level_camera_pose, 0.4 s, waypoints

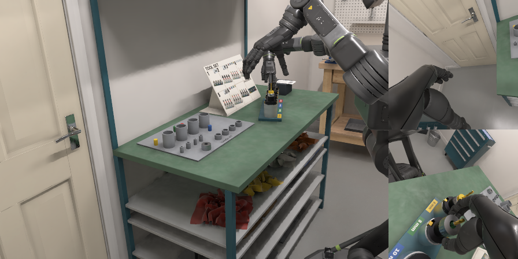R 390 514 1880, -1 100 0, -15 0 -99, 44, tips 14 16 125, 25 75 126, 6 75 126, -10 43 56, -22 42 51. L 202 246 1053, 0 100 0, 100 0 2, 96, tips 15 12 123, 21 -106 124, 4 -106 125, -13 -107 122, -28 -104 102. Base. Camera 668, -2 37 93, 100 5 0
R598629720499600500485500401044t500500500i500500500m500500500r500500500l500500500 L551561513500600500600500502096t500500500i500500500m500500500r500500500l500500500 B500500500

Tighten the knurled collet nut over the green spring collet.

R597629720500600500543500410051t500498500i499505500m500505500r500498508l501497508 L550562513500600500600500502096
